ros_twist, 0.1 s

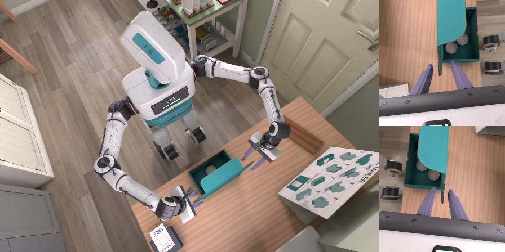R 593 -139 968, 4 42 -90, 100 -7 1, 35. L 590 157 967, 6 -42 -91, -99 -12 -1, 50. Base. Camera 682 -133 1954, -39 14 -91, 53 84 -9

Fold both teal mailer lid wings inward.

right_twist: {linear: {x: 0.000, y: 0.000, z: 0.000}, angular: {x: 0.00, y: 0.00, z: 0.00}}
right_gripper: {position: 0.006}
left_twist: {linear: {x: 0.000, y: 0.000, z: 0.000}, angular: {x: 0.00, y: 0.00, z: 0.00}}
left_gripper: {position: 0.011}
cmd_vel: {linear: {x: 0.000, y: 0.000}, angular: {z: 0.00}}
